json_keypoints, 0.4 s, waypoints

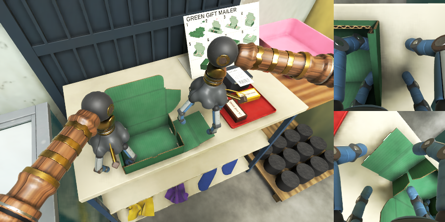R 683 -196 926, 3 7 -100, 17 98 8, 121, tips 0 -69 179, 71 0 179, 0 72 179, -71 0 179. L 747 146 843, 1 5 -100, -59 81 4, 89, tips 0 55 179, 55 0 179, 0 -54 179, -55 0 179. Base. Camera 362 152 1530, 53 -32 -78, -53 -85 0
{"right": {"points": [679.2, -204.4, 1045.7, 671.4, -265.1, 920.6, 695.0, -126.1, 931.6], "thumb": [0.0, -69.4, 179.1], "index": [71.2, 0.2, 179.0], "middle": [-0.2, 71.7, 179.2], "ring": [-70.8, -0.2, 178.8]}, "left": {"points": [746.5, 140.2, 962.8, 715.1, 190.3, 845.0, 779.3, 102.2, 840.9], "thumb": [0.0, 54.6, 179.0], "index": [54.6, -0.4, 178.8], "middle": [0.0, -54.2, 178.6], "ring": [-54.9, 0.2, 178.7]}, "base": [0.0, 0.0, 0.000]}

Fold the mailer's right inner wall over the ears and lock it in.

{"right": {"points": [669.4, -252.3, 1014.2, 673.3, -262.4, 880.4, 690.1, -152.7, 926.6], "thumb": [0.0, -62.7, 179.1], "index": [64.0, 0.2, 179.1], "middle": [-0.2, 63.8, 179.2], "ring": [-63.5, -0.2, 178.8]}, "left": {"points": [744.0, 136.4, 950.2, 711.9, 193.1, 834.1, 779.9, 100.3, 827.2], "thumb": [0.0, 54.9, 178.9], "index": [60.9, -0.3, 181.7], "middle": [-1.0, -60.1, 180.5], "ring": [-54.7, 0.2, 178.7]}, "base": [0.0, -0.1, 0.000]}
